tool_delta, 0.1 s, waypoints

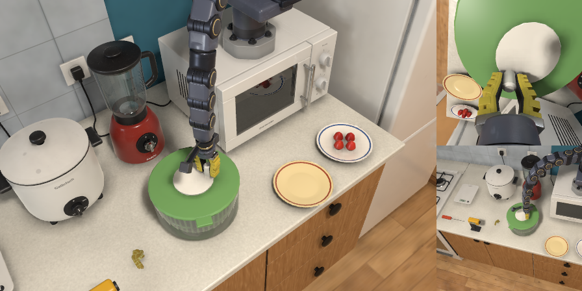R -77 826 697, -1 100 -1, -84 0 55, 16. Camera 992, -4 73 68, 100 6 0

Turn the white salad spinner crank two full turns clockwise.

R489503502499499501522
